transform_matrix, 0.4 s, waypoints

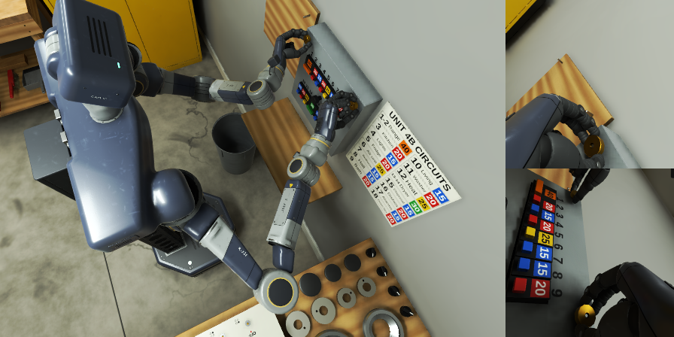R 618 -155 1333, 100 -3 0, 2 88 47, 18, tips 15 30 124, 23 65 125, 5 62 124, -10 40 62, -21 40 56. L 625 113 1332, 100 -2 -1, -2 -99 -12, 19, tips 15 -31 124, 24 -66 125, 6 -65 125, -10 -41 62, -21 -40 55. Base. Camera 141 -443 1989, 20 34 -92, 90 -44 3
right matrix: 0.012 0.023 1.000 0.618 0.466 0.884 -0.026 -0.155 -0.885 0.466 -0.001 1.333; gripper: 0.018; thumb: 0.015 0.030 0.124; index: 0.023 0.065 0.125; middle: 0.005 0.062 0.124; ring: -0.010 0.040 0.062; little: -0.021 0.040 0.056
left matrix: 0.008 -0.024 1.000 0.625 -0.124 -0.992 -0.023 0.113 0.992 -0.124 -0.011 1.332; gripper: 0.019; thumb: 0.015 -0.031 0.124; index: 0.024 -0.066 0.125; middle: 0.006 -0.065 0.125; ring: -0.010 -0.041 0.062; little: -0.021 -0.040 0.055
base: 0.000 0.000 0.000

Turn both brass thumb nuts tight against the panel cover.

right matrix: 0.032 0.012 0.999 0.618 0.924 0.380 -0.034 -0.153 -0.381 0.925 0.001 1.332; gripper: 0.003; thumb: 0.018 0.056 0.114; index: 0.022 0.052 0.121; middle: 0.005 0.051 0.120; ring: -0.010 0.040 0.058; little: -0.021 0.041 0.052
left matrix: -0.023 -0.020 1.000 0.625 -0.876 -0.482 -0.030 0.115 0.483 -0.876 -0.007 1.331; gripper: 0.003; thumb: 0.018 -0.055 0.115; index: 0.022 -0.053 0.121; middle: 0.005 -0.051 0.119; ring: -0.010 -0.041 0.057; little: -0.021 -0.041 0.052
